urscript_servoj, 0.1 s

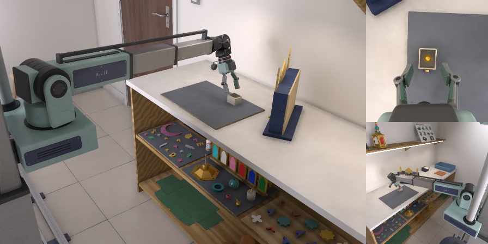R joints -11 85 222 222 -23 -88 97, 942 81 74, 4 -39 -92, -100 -9 0, 64. Torso joints 692. Base. Camera -218 -1088 801, 52 70 -49, 81 -59 1
servoj([-0.1904, 1.4834, 0.222, 0.222, -0.4057, -1.5294, 1.6997])
rq_move(84)
set_torso([0.692])
set_base([0.000, 0.000, 0.0000])

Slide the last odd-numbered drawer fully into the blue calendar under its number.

servoj([-0.1970, 1.4808, 0.227, 0.227, -0.4233, -1.5710, 1.7829])
